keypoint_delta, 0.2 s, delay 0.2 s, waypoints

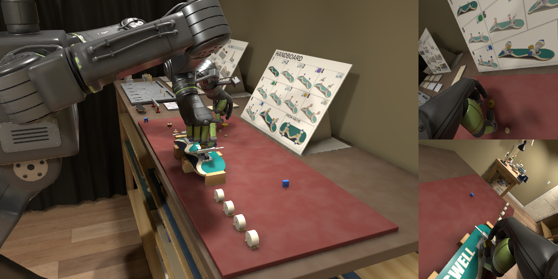R -19 346 842, 1 100 0, 49 0 -87, 8, tips 16 31 106, 18 63 107, 7 45 63, -10 43 56, -22 42 51. L 50 392 1188, 0 100 -1, -49 0 -87, 16, tips 17 -25 106, 17 -69 108, 6 -43 74, -10 -40 66, -21 -39 60. Base. Camera 425, 0 36 93, 100 1 0

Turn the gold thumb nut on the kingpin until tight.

R501500501489500495507500498t500498500i500502500m500500501r500499501l500500500 L500500500502500504497500496t500500500i500500500m500500499l500500500 B500500500
